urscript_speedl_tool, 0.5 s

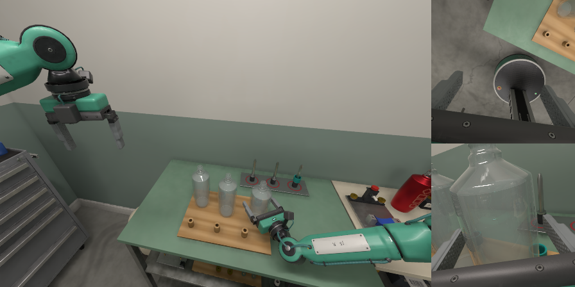R 177 582 462, -34 0 94, 94 0 34, 108. L -301 227 352, 0 100 0, 100 0 6, 110. Base. Camera 706, 0 54 84, 100 0 0

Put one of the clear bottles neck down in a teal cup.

speedl(in_tool([0.002, 0.000, 0.001, 0.00, -0.01, 0.00]), a=5) # right
rq_move(103) # right
speedl(in_tool([0.000, 0.000, 0.000, 0.00, 0.00, 0.00]), a=5) # left
rq_move(0) # left
set_base([0.000, 0.000, 0.000])
